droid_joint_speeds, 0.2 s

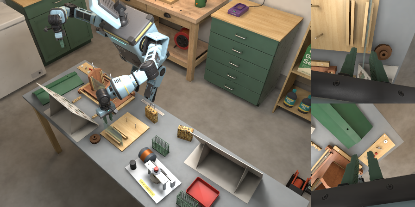R joints 144 72 -100 115 -74 103 76, 408 -374 318, 0 0 -100, -54 -84 0, 19. L joints 132 42 -122 72 -70 76 107, 600 358 176, 0 0 -100, 99 -12 0, 26. Torso joints 431. Base. Camera 1178 1343 1440, -50 -49 -72, -68 73 -3

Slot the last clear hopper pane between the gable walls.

[0.00, 0.00, 0.00, 0.00, 0.00, 0.00, 0.00, 0.83, -0.05, -0.02, -0.02, -0.20, 0.01, -0.03, 0.31, 0.76, -0.001, 0.000, 0.000, 0.00]
